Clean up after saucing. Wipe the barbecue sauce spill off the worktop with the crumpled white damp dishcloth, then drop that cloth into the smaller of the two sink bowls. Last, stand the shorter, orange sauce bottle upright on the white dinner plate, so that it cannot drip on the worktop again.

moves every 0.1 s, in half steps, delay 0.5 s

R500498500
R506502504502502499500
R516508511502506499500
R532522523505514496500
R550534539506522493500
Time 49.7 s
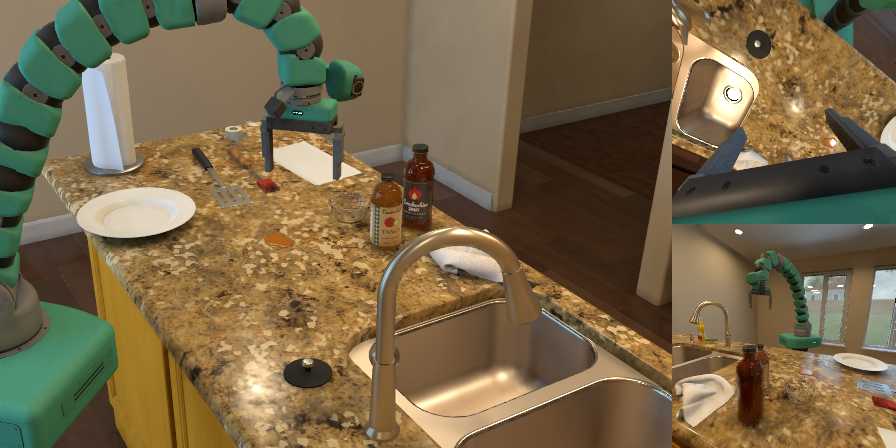C527 R488649591500600499403500524110e431572575

R566544550509528492500
R575552557511532491500
R575552557511534491500
R576554558510534489500
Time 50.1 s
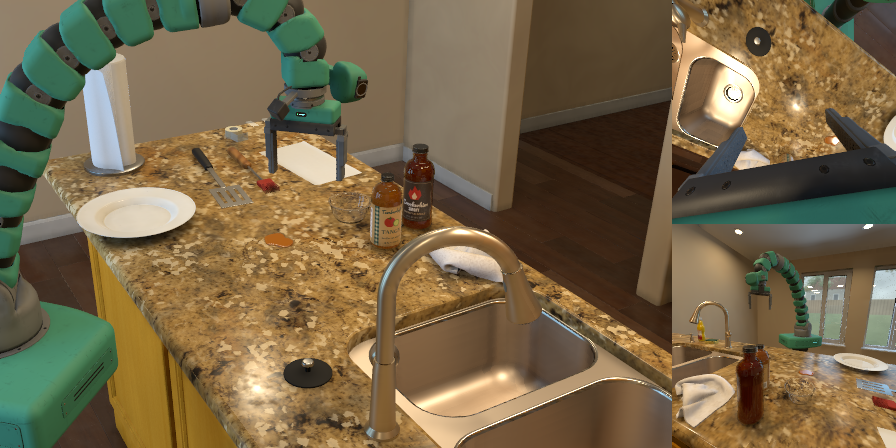C527 R490650592500600500404500527110e432573575

R580554559512534488500
R579552559512534488500
R580554557512534488500
R578552558511534486500
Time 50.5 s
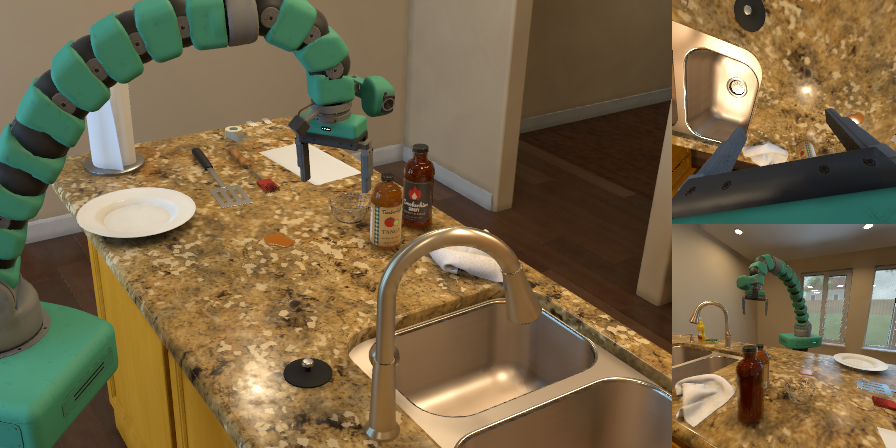C527 R503659603506600506411502546110e442581580

R577550556511534486500
R572550554512532488500
R567546549512532488500
R560542542511534486500
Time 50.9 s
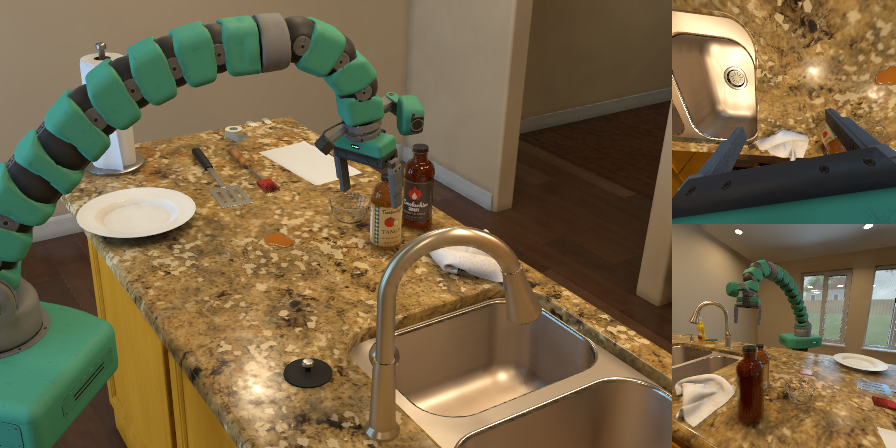C527 R519671615513599511425503566110e454593587

R559540540511528484500
R559538540511518484500
R560546542510510483500
R562546543510504478500
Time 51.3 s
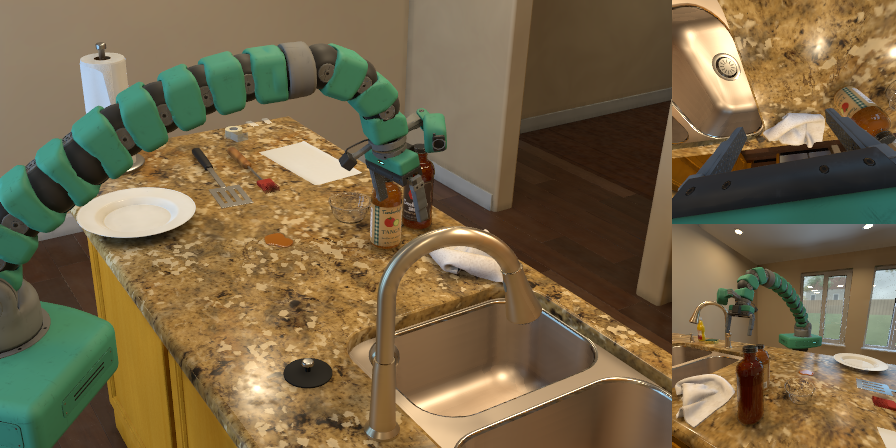C527 R535682626523596514443502582110e463607594

R565548544511500475500
R566550541511500475500
R562548543512500473500
R562548541512500473500
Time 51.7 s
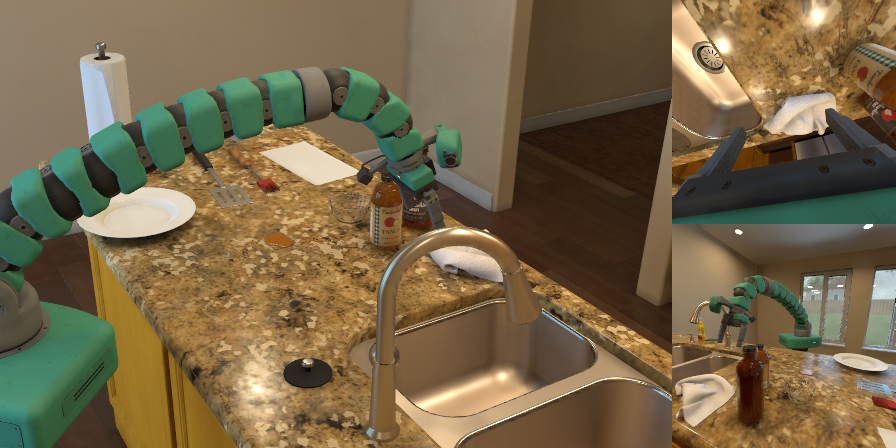C527 R547691634533593515458500591110e469620600

R552536534511500475500
R538528523509500481500
R519514513505500487500e504522498
R507504506
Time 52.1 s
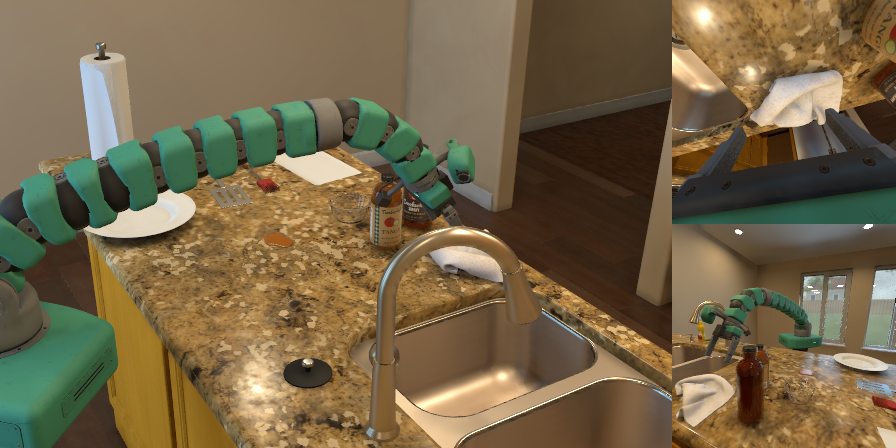C527 R560701643546586521459500591110e474635604

hold
hold
hold
hold
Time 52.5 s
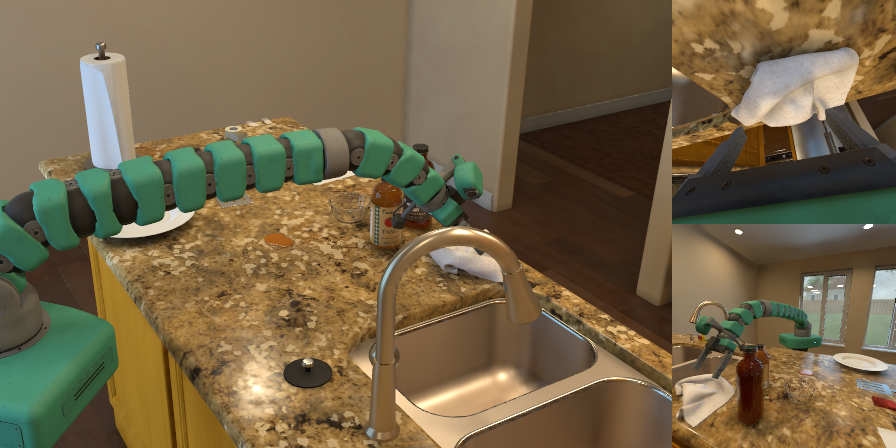C527 R570709650558577526459500591110e477649607

hold
R499496498
R499494498
hold
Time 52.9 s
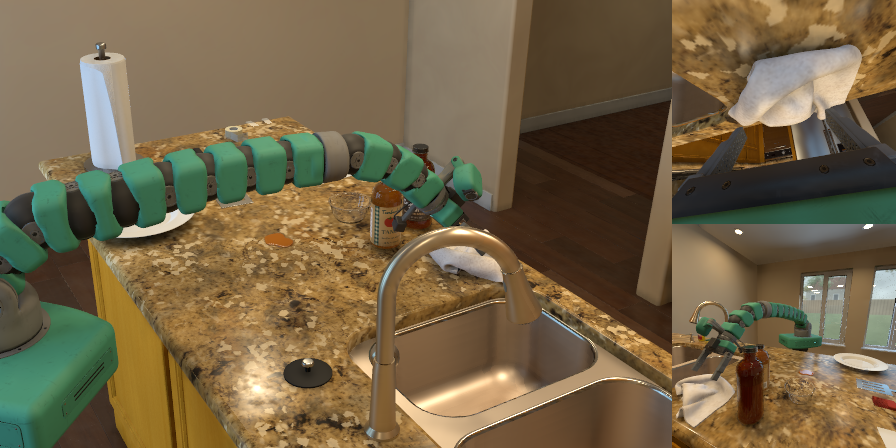C527 R570709650559576526459500591110e477650607

hold
hold
R500498500
R502502499
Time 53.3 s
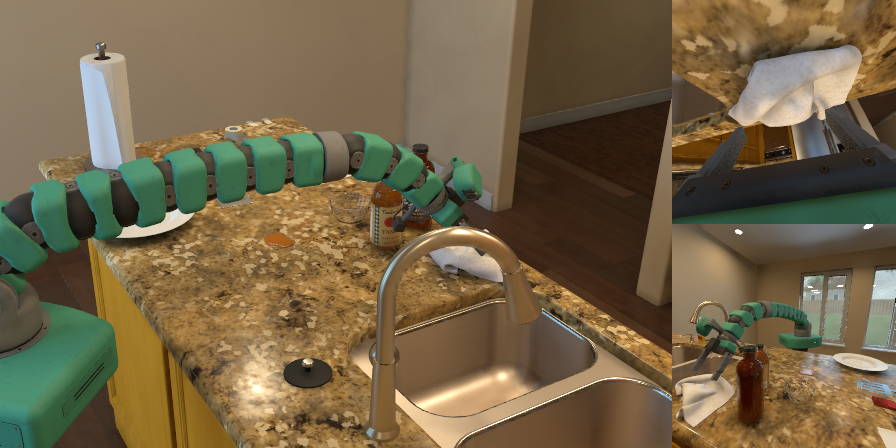C527 R570709650559576526459500591110e477649607

R502508499
R502510499
R500508500
R502508499
